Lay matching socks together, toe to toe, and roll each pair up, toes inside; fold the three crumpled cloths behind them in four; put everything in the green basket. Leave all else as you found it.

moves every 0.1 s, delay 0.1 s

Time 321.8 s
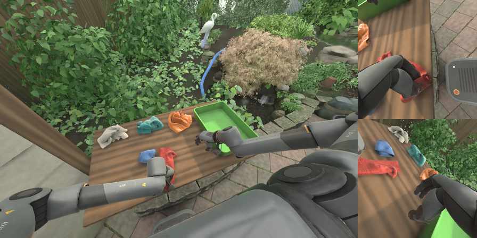C547 R538651342500600500430500572044t516517623i526577625m506577625r485578621e616547292 L485672296474588461451453427004t517463622i524443624m506443624r487446621e405591260

L504496507488489507500r500501500
L504498508488490506500
L503500508488490505500
L503500509489490505500
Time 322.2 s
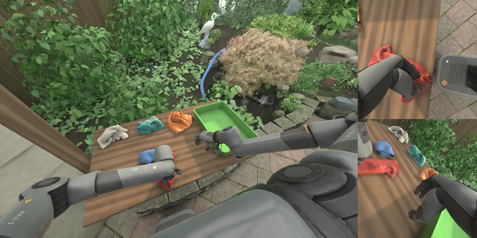C547 R538651342500600500430500572044t516517623i526577625m506577625r485578621e617547292 L487670299473576441468435431004t517463622i524443624m506443624r487447621e414592267

L503501509489490505500
L503502509489490504500
L503502509489490503500
L503502509490490502500
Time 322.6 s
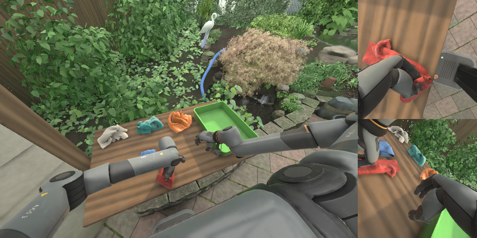C547 R538651342500600500430500572044t516517623i526577625m506577625r485578621e617547292 L488670302479563425483422440003t516463622i524443624m506443623r487447621e422593272

L503502508492492502500
L502502506494494501500
L501501503497496501500
hold
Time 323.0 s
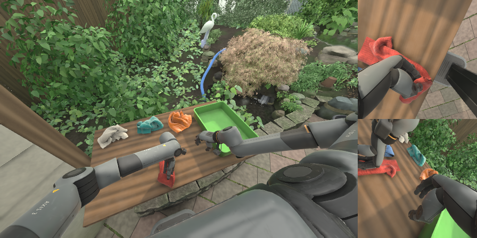C547 R538651342500600500430500572044t516517623i526577625m506577625r485578621e616547292 L490671305487553416491415448003t516463622i524443624m506443623r487447621e430593274

hold
hold
hold
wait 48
L500500501504500499500t502486495m500504499
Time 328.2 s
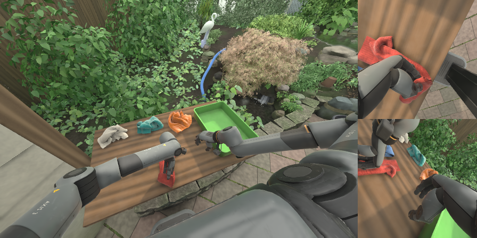C547 R538651342500600500430500572044t516517623i526577625m506578625r485578621e617547292 L490671305487553416492415448003t516463622i524443624m506443623r487447621e430593275

L500500501508500498500t502487496i499507498
L499500501512500498500t502491498i500505499m500502500r500498500
L499500502515500498500t501499500i500499500m500498500r499494500
L500501502516500498500t501507501i501493501m500494501r499489500
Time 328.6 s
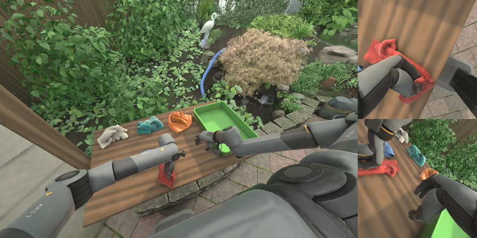C547 R538651342500600500430500572044t516517623i526577625m506578625r485578621e617547292 L490671306488565425490424436004t516463623i524443624m506443624r487446621e425594272

L501501501517500498500t500504501i500496500m500497500r499494500e481499490
L500500500517500497500t500510501i501491500m500492500r499492500
L500500500516500497500t500503500i500498500m500498500r500498500
L500501500515500498500t500506500i500495500m500495500r500495500
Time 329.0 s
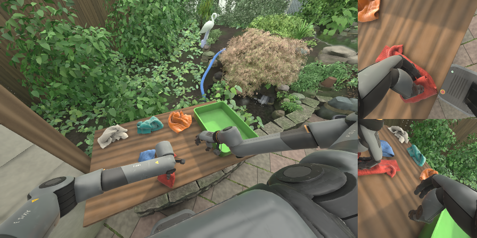C547 R538651342500600500430500572044t516517623i526577625m506577625r485578621e616547292 L490672307491582443487443419018t517470624i525436625m506436624r486436621e417594268

L500501499515500498500t500501500i500499500m500499500r500498500
L499501499515500498500t500503500i500497500m500497500r500496500
L499501499515500498500r500498500
L500501499515500497500t500502500i500498500m500498500r500498500
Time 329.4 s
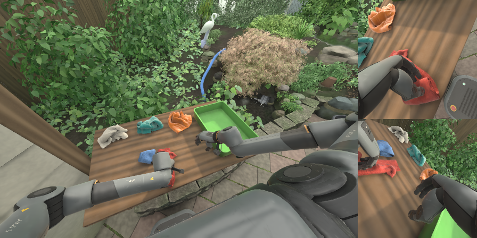C547 R538651342500600500430500572044t516517623i526577625m506578625r485578621e617547292 L490672308494593463486463408024t517473624i525433625m506433625r486433621e412595262

L499502498515500497500t500502500m500498500
L500501498515500498500i500499500r500499500
L499501498514500498500
L499500498514500498500e494505485
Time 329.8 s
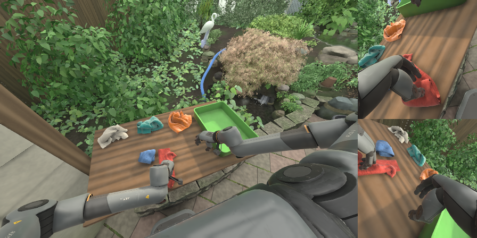C547 R538651342500600500430500572044t516517623i526577625m506578625r485578621e617547292 L490673308498599485484485402028t517475624i525431625m506431625r485431621e408598254

L499500498514500498500m500501500
L499500497514500498500t500499500
L499501497514500498500i500501500r500501500
L499501498512500498500
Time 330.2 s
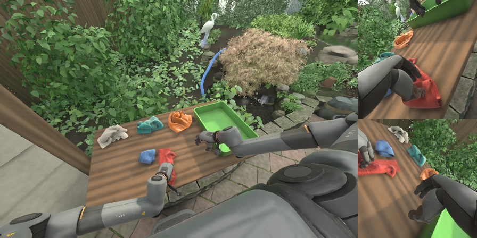C547 R538651342500600500430500572044t516517623i526577625m506577625r485578621e617547292 L490672307501600506484506401028t517475624i526431625m506432625r485431621e406600247

L499501498509500499500
L499502499505500499500t500499500
hold
hold
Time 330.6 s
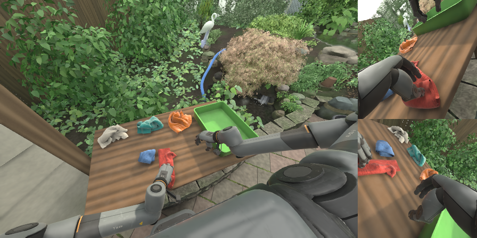C547 R538651342500600500430500572044t516517623i526577625m506578625r485578621e617547292 L490672307503598517484517403026t517474624i525432625m506432625r486432621e405602242

hold
R498500500500502500500m500499500r500499500 L499497501i500499500r500499500
R495500500500504500500t501501500 L499493500499499501500t500501500m500499500
R493500501500506500500i500499500 L499490500e497495505
R492500501500507500500t500502500i500498500m500498500r500498500 L500488499498500500500t500502499i500499500m500498500r500499500
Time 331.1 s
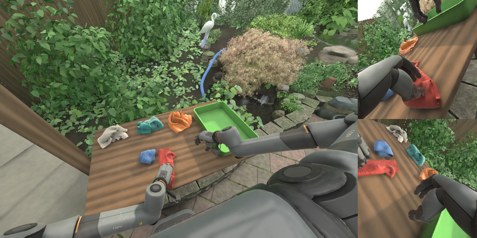C547 R537651342500600500432500574044t516517623i526577625m506577625r485577621e616547292 L490671307503599516485517403026t517474624i525432625m506432625r485431621e405602242

R491500501500508500500t500504500 L500486499t500502500i500499500m500499500r500499500
R489500501500509499500t500501500i500498500m500498500r500498500 L499486498498500500500t500502500i500498500m500498500r500498500
R487500501500511499500t500503500i500498500e494511509 L495486498498501501500
R484501501500512500500t501508499i500495499m500497499r500499500e493513510 L490486497497501501500t500502500i500498500m500498500r500498500
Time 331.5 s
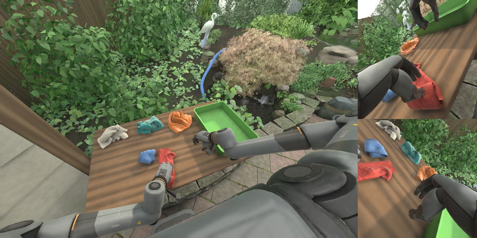C547 R533651343500600500442500581039t517519623i526575625m506575625r485575621e615551294 L490665306503599514485514402030t516477623i526430625m506430625r485430621e403600243

R481503501500514500500t500501500i500499500m500499500r500499500 L482486495496502501500i500498500
R478504502500516500500t500506499i500497499m500497499r500498500 L476486493495504501500t500503500i500498500m500498500r500498500
R475504501500517500500t499497501i500501501m500500501 L472487491495505501500e474473492
R474504501501518499500 L469487491496504501500t500502500i500498500m500498500r500498500e474470490
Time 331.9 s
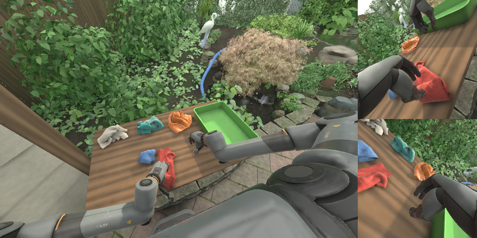C547 R525652343500600500460500592033t517523623i526572624m506573624r485574621e611559299 L483659304502600508481508402034t516478623i526428625m506428625r485428621e395593242

R474506501501518499500t500497501i500500501m500500501r500499500 L469489490496504501500r500498500e476470488
R474506502500518500500t501500500m500499500r500499500 L470491491496504501500t500502500i500498500m500498500r500498500e479471486
R474507502500518500500t500501500 L471493491496503501500e481471485
R474507501500517499500i500498500r500498500 L471494492496503501500i500499500r500499500
